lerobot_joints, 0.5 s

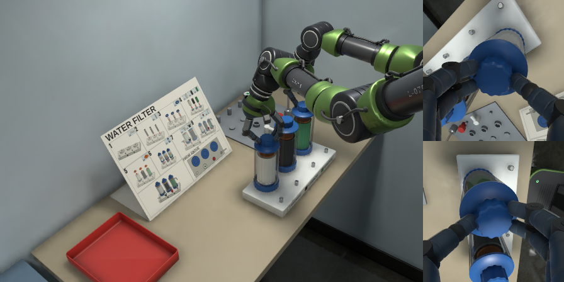R joints -2 34 58 6 -64 169, 693 -189 1025, -20 -3 -98, -96 -22 20, 31, tips 0 -25 145, 12 23 146, -12 24 147. L joints -21 39 50 -28 -82 -103, 663 26 1024, -13 -16 -98, 57 80 -21, 31, tips 0 25 145, 12 -24 146, -12 -23 146. Torso joints 833. Base. Camera 7 790 1774, 61 -52 -60, -68 -73 -6
{"right_j1.pos": -2.5, "right_j2.pos": 34.1, "right_j3.pos": 58.1, "right_j4.pos": 6.0, "right_j5.pos": -63.9, "right_j6.pos": 168.5, "right_grip.pos": 25, "right_thumb_x.pos": 0.0, "right_thumb_y.pos": -25.3, "right_thumb_z.pos": 144.5, "right_index_x.pos": 11.5, "right_index_y.pos": 22.5, "right_index_z.pos": 146.3, "right_middle_x.pos": -11.5, "right_middle_y.pos": 23.6, "right_middle_z.pos": 146.6, "left_j1.pos": -20.7, "left_j2.pos": 38.5, "left_j3.pos": 50.0, "left_j4.pos": -27.6, "left_j5.pos": -82.0, "left_j6.pos": -102.8, "left_grip.pos": 25, "left_thumb_x.pos": 0.0, "left_thumb_y.pos": 25.1, "left_thumb_z.pos": 144.6, "left_index_x.pos": 11.5, "left_index_y.pos": -23.7, "left_index_z.pos": 146.3, "left_middle_x.pos": -11.5, "left_middle_y.pos": -23.1, "left_middle_z.pos": 146.4, "t1.pos": 833.2, "forward.pos": 0.0, "left.pos": 0.0, "turn_left.pos": 0.0}

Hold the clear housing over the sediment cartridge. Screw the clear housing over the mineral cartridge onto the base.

{"right_j1.pos": -2.7, "right_j2.pos": 34.0, "right_j3.pos": 58.2, "right_j4.pos": 4.8, "right_j5.pos": -63.7, "right_j6.pos": 170.3, "right_grip.pos": 13, "right_thumb_x.pos": 0.0, "right_thumb_y.pos": -4.3, "right_thumb_z.pos": 136.8, "right_index_x.pos": 11.5, "right_index_y.pos": 6.4, "right_index_z.pos": 140.9, "right_middle_x.pos": -11.5, "right_middle_y.pos": 5.7, "right_middle_z.pos": 140.7, "left_j1.pos": -19.2, "left_j2.pos": 34.3, "left_j3.pos": 57.2, "left_j4.pos": -7.9, "left_j5.pos": -64.1, "left_j6.pos": -163.3, "left_grip.pos": 13, "left_thumb_x.pos": 0.0, "left_thumb_y.pos": 4.3, "left_thumb_z.pos": 137.6, "left_index_x.pos": 11.5, "left_index_y.pos": -7.9, "left_index_z.pos": 141.7, "left_middle_x.pos": -11.5, "left_middle_y.pos": -7.7, "left_middle_z.pos": 141.6, "t1.pos": 833.3, "forward.pos": -0.1, "left.pos": 0.1, "turn_left.pos": 0.0}
